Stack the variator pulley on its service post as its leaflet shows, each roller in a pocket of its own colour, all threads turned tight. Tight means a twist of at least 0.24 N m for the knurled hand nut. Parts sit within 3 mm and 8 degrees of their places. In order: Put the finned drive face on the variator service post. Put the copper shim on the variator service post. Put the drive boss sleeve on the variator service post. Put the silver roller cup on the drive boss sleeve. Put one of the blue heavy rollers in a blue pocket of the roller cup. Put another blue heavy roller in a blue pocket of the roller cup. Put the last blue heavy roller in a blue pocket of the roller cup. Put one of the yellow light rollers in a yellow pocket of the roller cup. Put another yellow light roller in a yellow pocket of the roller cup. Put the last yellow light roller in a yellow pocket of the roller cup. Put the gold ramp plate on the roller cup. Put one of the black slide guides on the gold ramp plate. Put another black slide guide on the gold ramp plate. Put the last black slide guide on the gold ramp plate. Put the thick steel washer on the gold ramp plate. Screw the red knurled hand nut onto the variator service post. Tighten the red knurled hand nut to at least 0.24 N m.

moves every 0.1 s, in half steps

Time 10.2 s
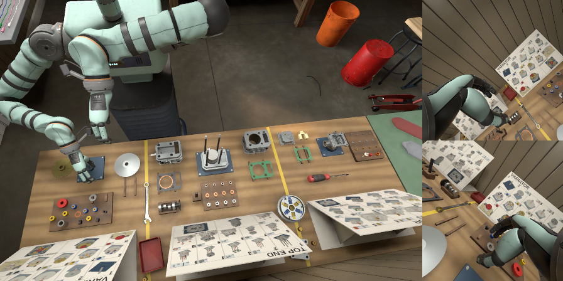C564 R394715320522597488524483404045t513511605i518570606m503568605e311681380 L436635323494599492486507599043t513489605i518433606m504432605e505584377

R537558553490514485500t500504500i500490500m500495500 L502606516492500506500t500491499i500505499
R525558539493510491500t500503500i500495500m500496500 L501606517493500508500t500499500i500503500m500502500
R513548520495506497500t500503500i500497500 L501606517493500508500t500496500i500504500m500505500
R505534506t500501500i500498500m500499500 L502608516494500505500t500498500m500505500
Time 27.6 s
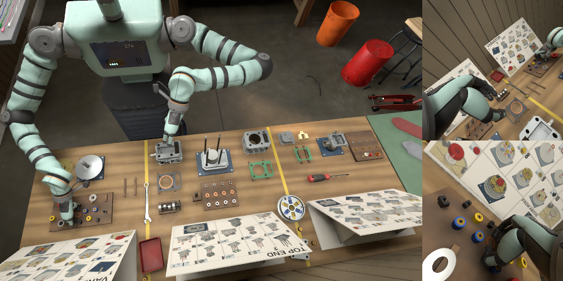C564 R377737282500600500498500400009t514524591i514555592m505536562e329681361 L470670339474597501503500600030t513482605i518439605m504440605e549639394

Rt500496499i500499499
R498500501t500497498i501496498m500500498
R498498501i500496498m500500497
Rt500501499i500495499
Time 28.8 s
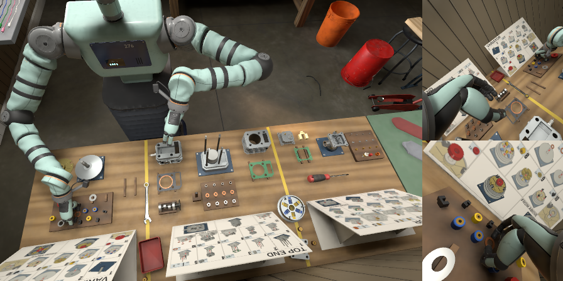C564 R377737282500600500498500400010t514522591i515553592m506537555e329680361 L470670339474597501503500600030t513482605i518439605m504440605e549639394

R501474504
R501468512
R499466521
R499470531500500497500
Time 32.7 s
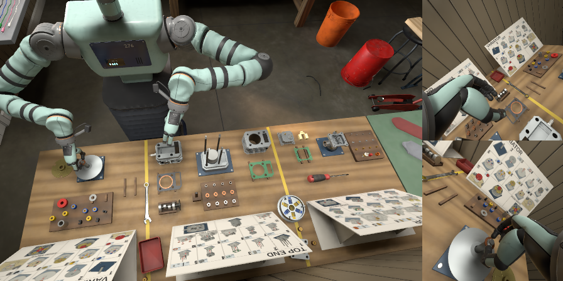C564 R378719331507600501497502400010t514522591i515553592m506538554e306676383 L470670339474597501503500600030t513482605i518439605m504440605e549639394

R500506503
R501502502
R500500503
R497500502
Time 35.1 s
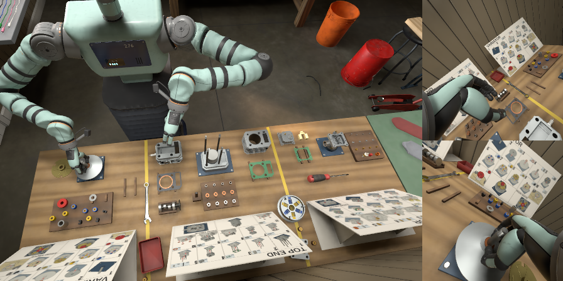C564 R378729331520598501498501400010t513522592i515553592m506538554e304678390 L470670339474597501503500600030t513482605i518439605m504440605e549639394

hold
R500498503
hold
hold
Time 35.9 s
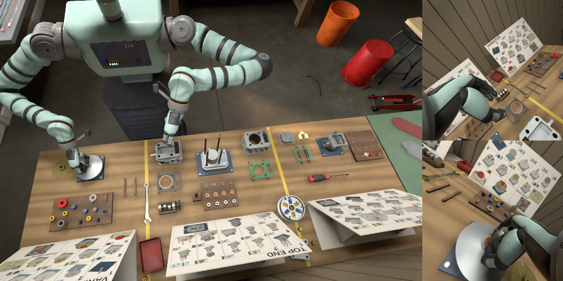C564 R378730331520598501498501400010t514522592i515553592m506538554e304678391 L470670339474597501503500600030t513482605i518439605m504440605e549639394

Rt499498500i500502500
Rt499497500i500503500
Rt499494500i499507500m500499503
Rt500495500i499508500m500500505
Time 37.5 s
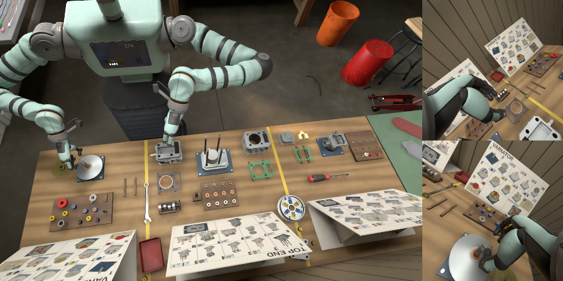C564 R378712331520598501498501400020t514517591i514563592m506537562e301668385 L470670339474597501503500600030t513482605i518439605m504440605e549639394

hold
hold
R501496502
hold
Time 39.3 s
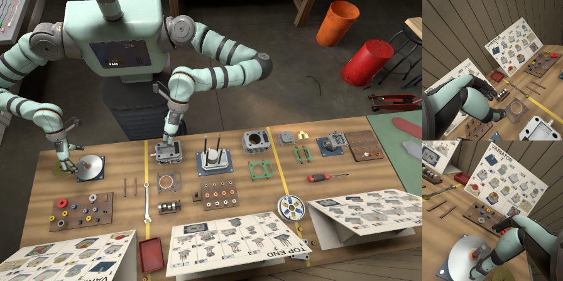C564 R377710330520598501498501400081t513490603i517585606m503588605e301667385 L470670339474597501503500600030t513482605i518439605m504440605e549639394

R491496456499508506500t500511501i500491500m500488500
R487500432501512507500t500511501m500487500
R482506410500516510500t500509500i500492499m500488500
R482516402499518511500t500506499i500491499m500488500
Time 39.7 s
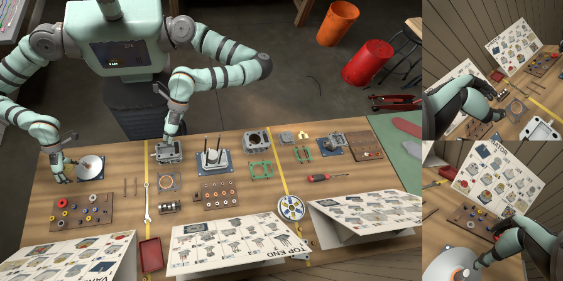C564 R374711315515599500489502401058t513503606i517575606m503573605e306669377 L470670339474597501503500600030t513482605i518439605m504440605e549639394

R480524401499518511500t500504498i500490499m500490500
R480526404500518510500t500507499i500495500m500495500
R480528404501520512500t500510500i500495500m500497500
R482528402500520513500t500503500
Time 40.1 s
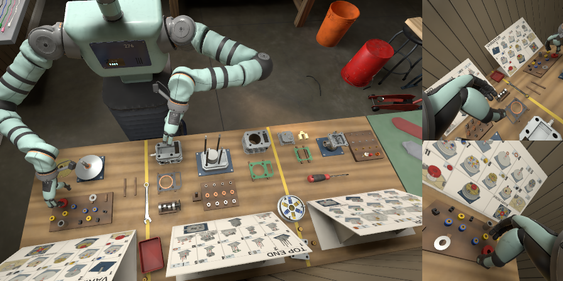C564 R370718293507600500475502403042t513510604i517565605m503564605e317674366 L470670339474597501503500600030t513482605i518439605m504440605e549639394

R481526405499516511500t500501500i500498500
R483522424499514508500i501500500
R490514449499510506500t500505500i500498500m500499500
R496504475498504504500t500502500i500499500
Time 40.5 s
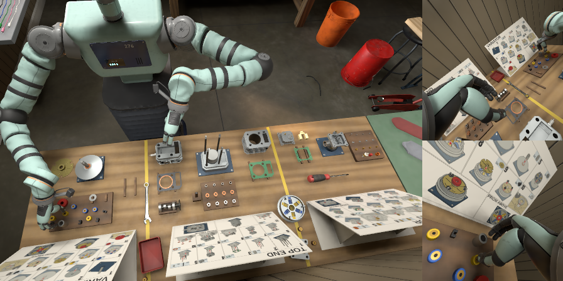C564 R366723276501600501465502406038t513512604i518563605m503563605e329675357 L470670339474597501503500600030t513482605i518439605m504440605e549639394

R498498494t500503500
Ri500501500
Rm500501500
hold
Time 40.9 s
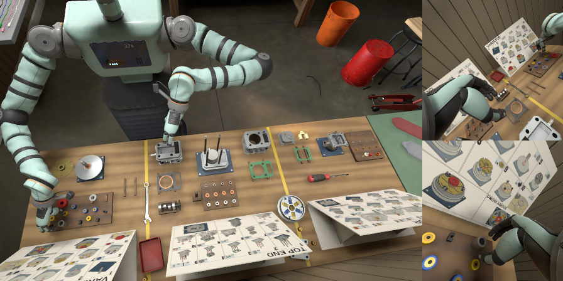C564 R366724275500600500464500407036t513515604i517563605m503563605e330675357 L470670339474597501503500600030t513482605i518439605m504440605e549639394

hold
hold
R502504499500502500500
R503512495
R507518492
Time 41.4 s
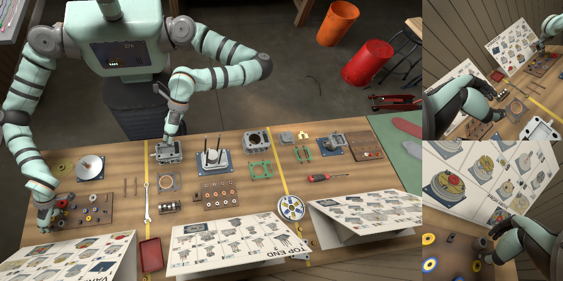C564 R367725274500600501463500407036t513515604i517563605m503564605e331675356 L470670339474597501503500600030t513482605i518439605m504440605e549639394

R505522491499500498500
R503516495
R501508502
R500502503
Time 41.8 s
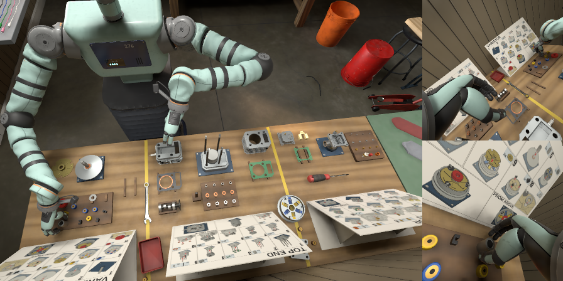C564 R367730272500600500463500407036t513515604i517563605m503564605e333677356 L470670339474597501503500600030t513482605i518439605m504440605e549639394

hold
hold
Rt500503500i500498500m500497500
Rt500508500i500492500m500492500
Rt500502500i500498500m500499500
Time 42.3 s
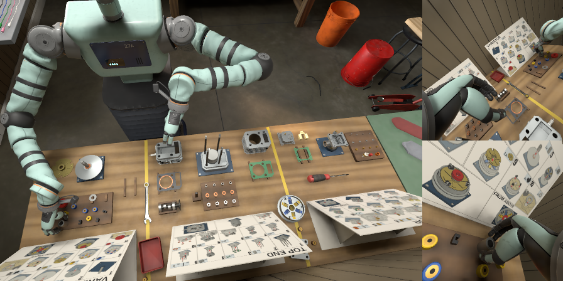C564 R367730272500600500463500407030t513518604i517561605m503561605e333677356 L470670339474597501503500600030t513482605i518439605m504440605e549639394

Rt500506499i500497500m500499500
Rt500503500i500497500m500496500
Rt500504500i500496500m500495500
Rt500503500i500496500m500495500
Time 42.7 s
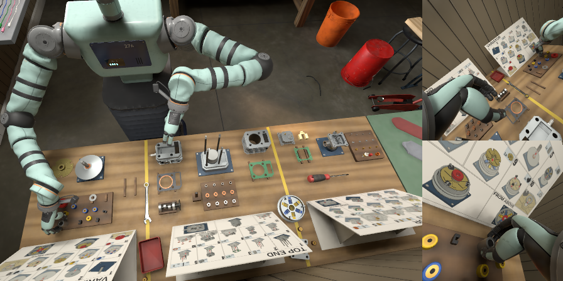C564 R367730272500600500463500407022t513522604i517556605m503556605e333677356 L470670339474597501503500600030t513482605i518439605m504440605e549639394

Rm500498500
Rt500504499m500499499
Rt500509498i500495499m500498499
Rt501513496i500492497m500497498
R500488503t501512497e498492494
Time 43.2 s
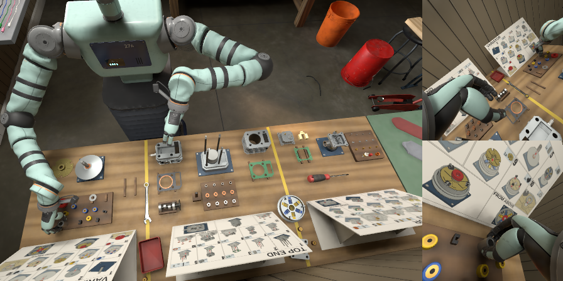C564 R367730272500600500463500407018t513524604i518555605m503555605e333677356 L470670339474597501503500600030t513482605i518439605m504440605e549639394

R499476506t501512497i500491498m500495499e492488496
R504466525498488501500e475490510
R508460549500476500500e455488523
R512460577500462500500e436486538
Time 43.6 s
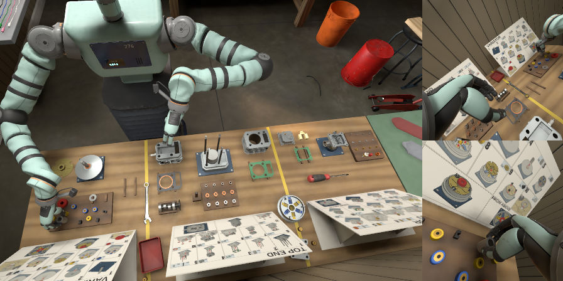C564 R368724278500600500472500404017t513525604i518554605m503554605e327674359 L470670339474597501503500600030t513482605i518439605m504440605e549639394

R517462599500450500500e426480548
R520464606502446499500e427472550
R520464606503446500500
R522464608503446500500
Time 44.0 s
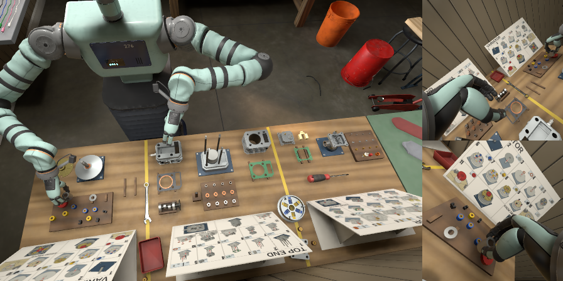C564 R372716300499600499511499401017t513525604i519554606m503554605e311668370 L470670339474597501503500600030t513482605i518439605m504440605e549639394

R522464608502444499500t501511497i499493498
R519464608502444499500
R518466603503448500500
R517472586503456500500
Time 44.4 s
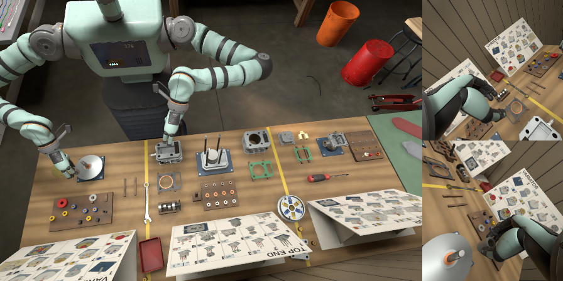C564 R376709323500600499549499413017t513524604i518554606m503554605e300658380 L470670339474597501503500600030t513482605i518439605m504440605e549639394

R513478561504468499500
R506488533503484498500
R501494512502494499500
hold
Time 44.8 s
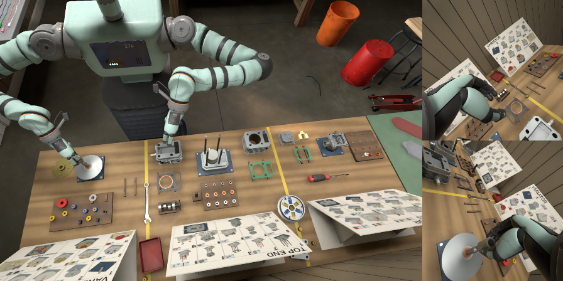C564 R378706331500600500562500421017t513524604i518554606m503554605e297653382 L470670339474597501503500600030t513482605i518439605m504440605e549639394

hold
hold
R501502502
R501508502
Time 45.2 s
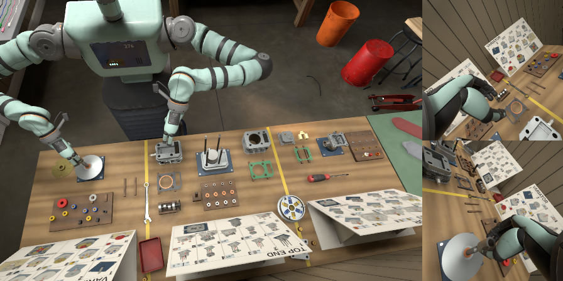C564 R378707331500600500562500422017t513524604i518554606m503554605e297653382 L470670339474597501503500600030t513482605i518439605m504440605e549639394

R500512503
R500516503499500498500
R501520502
R500524503
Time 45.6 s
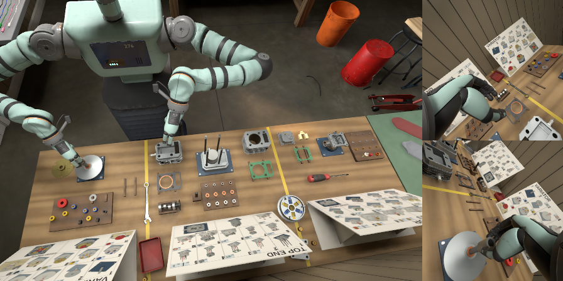C564 R378712331501600500562499422017t513524604i518554606m503554605e298656383 L470670339474597501503500600030t513482605i518439605m504440605e549639394

R500528503
R501532502
R501534502
R500534503
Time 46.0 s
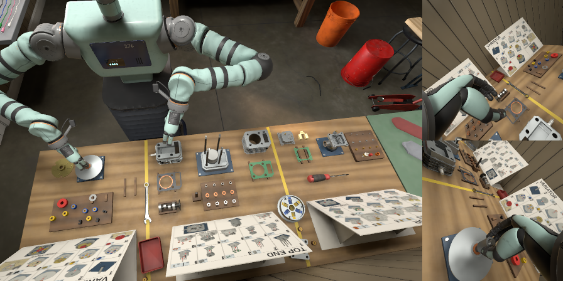C564 R378720331501600500562499422017t513524604i518554605m503554605e299662384 L470670339474597501503500600030t513482605i518439605m504440605e549639394

R500524503
R501510502
hold
hold
R500498503t501508498i499494498m501498499
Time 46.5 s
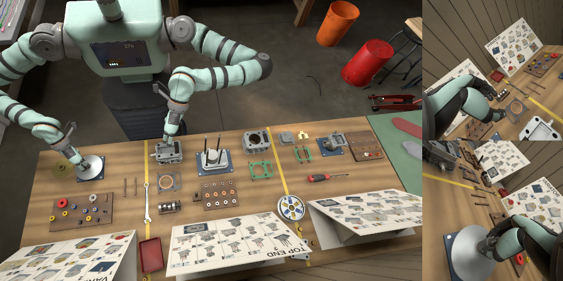C564 R378722331501600500562499422017t513524604i518554605m503554605e299664385 L470670339474597501503500600030t513482605i518439605m504440605e549639394

Rt500503500i500498500m500499500
Rt500499500i500501500m500501500
Rt500499500i500501500
Rt500498500i500502500m500502500
Rt500498500i500502500m500503500
Rt500494500i500506500m500506500
Rm500506500
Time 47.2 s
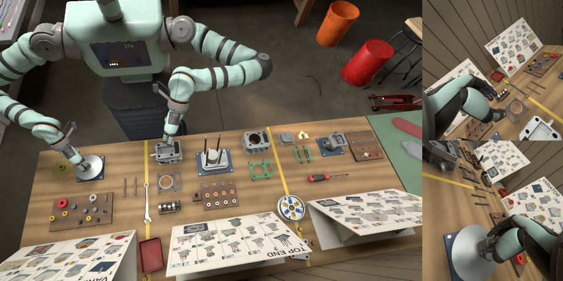C564 R378722331501600500562499422028t513519605i518560606m503559605e299664385 L470670339474597501503500600030t513482605i518439605m504440605e549639394

hold
hold
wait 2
R501496502
R501484502
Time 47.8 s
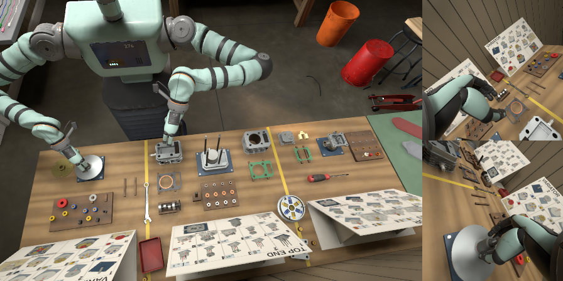C564 R378722331501600500562499422033t513517605i518562606m503562605e299664385 L470670339474597501503500600030t513482605i518439605m504440605e549639394

R501472502
R503456498500502500500
R508446491500504500500
R519448470502510499500
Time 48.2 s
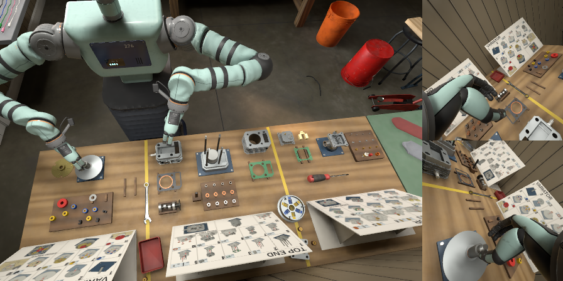C564 R379713329501600500560499420033t513517605i518562606m503562605e299660383 L470669339474597501503500600030t513482605i518439605m504440605e549639394

R533456446502518499500
R544460430502524499500
R549462423500526497500
R549462423500528497500
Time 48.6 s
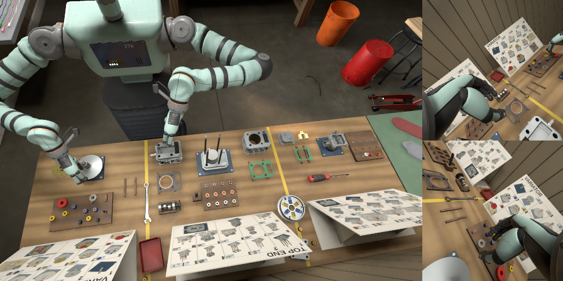C564 R389705313503600502544500410033t513517605i518562606m503562605e309663369 L470670339474597501503500600030t513482605i518439605m504440605e549639393

R549462423499528498500
R548462422499528498500
R548462422499528498500
R549462423499528498500
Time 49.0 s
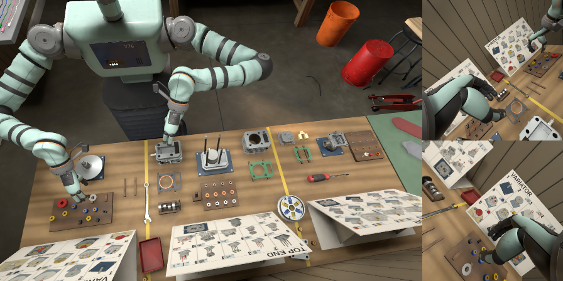C564 R399698297504600502527501404033t513517605i518562606m503562605e325663354 L470670339474597501503500600030t513482605i518439605m504440605e549639394

R546466426499526498500
R537472440499520498500
R526480462499514498500
R511488481497508500500
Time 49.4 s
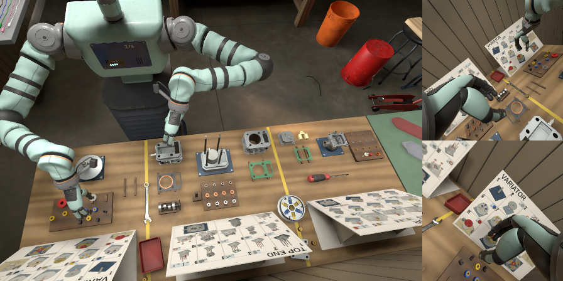C564 R408692283505600502511501401033t513517605i518562606m503562605e339660345 L470670339474597501503500600030t513482605i518439605m504440605e549639394

hold
R498496501
hold
hold
Rt500497500i499504500m500496498
